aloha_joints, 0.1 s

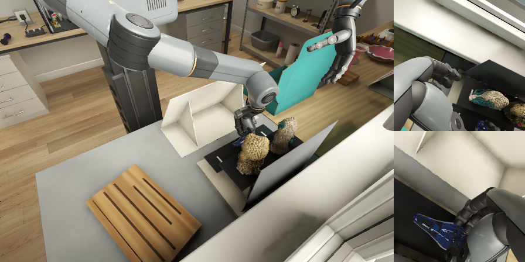R joints 76 6 -94 64 97 -60 -98, 507 127 105, 42 0 -91, -87 27 -41, 30, tips 17 24 123, 26 71 124, 6 69 124, -14 42 57. L joints 42 81 -49 75 -61 66 -135, 583 310 354, -21 -80 -56, -69 -29 67, 96, tips 17 13 122, 29 -106 123, 6 -107 125, -18 -107 121. Torso joints 799. Base. Camera 755 -336 665, -51 45 -73, 66 75 0
[0.742, 1.405, -0.849, 1.317, -1.067, 1.157, -2.362, 1.00, 0.017, 0.013, 0.122, 0.029, -0.106, 0.123, 0.006, -0.107, 0.125, -0.018, -0.107, 0.121, 1.319, 0.100, -1.644, 1.115, 1.691, -1.049, -1.704, 0.31, 0.017, 0.024, 0.123, 0.026, 0.071, 0.124, 0.006, 0.069, 0.124, -0.014, 0.042, 0.057, 0.799, 0.000, 0.000, 0.000]

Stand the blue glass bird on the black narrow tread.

[0.742, 1.407, -0.849, 1.319, -1.068, 1.156, -2.360, 1.00, 0.017, 0.013, 0.122, 0.029, -0.107, 0.124, 0.006, -0.107, 0.125, -0.018, -0.107, 0.121, 1.314, 0.096, -1.645, 1.107, 1.689, -1.047, -1.707, 0.16, 0.019, 0.041, 0.119, 0.025, 0.062, 0.123, 0.006, 0.059, 0.121, -0.013, 0.042, 0.057, 0.799, 0.000, 0.000, 0.000]
